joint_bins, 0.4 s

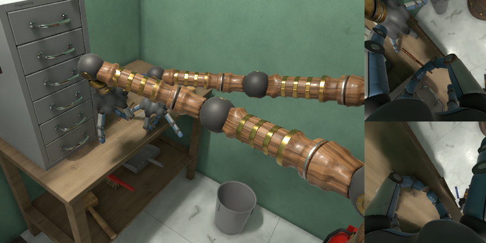R joints 5 70 -63 35 56 -85 -74, 910 -91 0, 4 1 -100, -17 99 0, 17, tips 0 -18 163, 146 0 158, 0 19 163, -146 0 158. L joints -22 77 62 51 -37 -110 -16, 899 116 186, 0 -42 -91, -100 0 0, 0, tips 0 9 162, 122 0 174, 0 -9 163, -122 0 174. Torso joints 266. Camera 240 758 860, 41 -68 -60, -82 -56 8

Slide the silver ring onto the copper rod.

127 128 128 127 128 128 127 1 128 128 126 123 128 132 128 126 125 133 128 133 128 128 128 128 128 128 128 0 128 128 128 128 128 128 128 128 128 128 128 128 128
